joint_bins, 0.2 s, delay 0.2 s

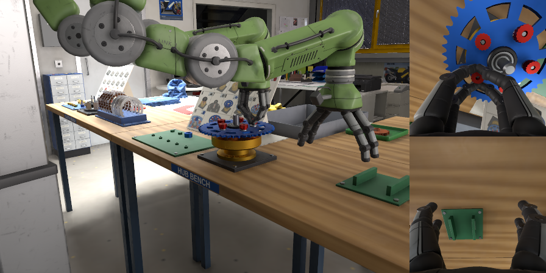R joints 28 -15 77 43 131 132 22, 459 -402 961, 0 0 -100, 16 99 0, 126, tips 19 -81 143, 18 80 143, -18 81 143, -18 -81 143. L joints -32 30 45 23 42 -122 -1, 558 -104 978, 0 0 -100, -25 97 0, 0, tips 19 2 145, 18 -6 147, -18 -2 145, -18 5 146. Torso joints 791. Base. Camera -272 -695 1183, 70 67 -25, 69 -72 -3

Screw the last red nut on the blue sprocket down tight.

128 128 128 128 128 128 128 255 128 128 128 128 128 128 128 128 128 128 128 128 128 130 118 140 132 122 40 0 128 128 128 128 128 128 128 128 128 128 129 129 128 128 128 128
